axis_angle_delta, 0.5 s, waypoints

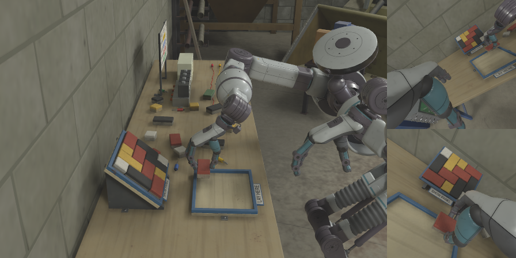R 733 248 83, 1 0 -100, 100 -5 1, 43, tips 22 25 153, 30 87 155, 6 88 155. L 414 624 290, 0 0 -100, -100 0 0, 119, tips 21 14 152, 30 -130 154, 6 -130 154. Base. Camera 791 1681 914, -1 -90 -43, -100 1 0

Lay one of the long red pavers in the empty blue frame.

right position: 0.0 -0.1 -2.6; rotation: 0.00 0.02 -1.00 0.4; gripper: 2.8; thumb: 0.2 2.2 -0.4; index: 0.0 -1.5 -0.3; middle: 0.0 -0.7 -0.1
left position: 0.0 0.0 0.0
base: 0.0 0.0 0.0
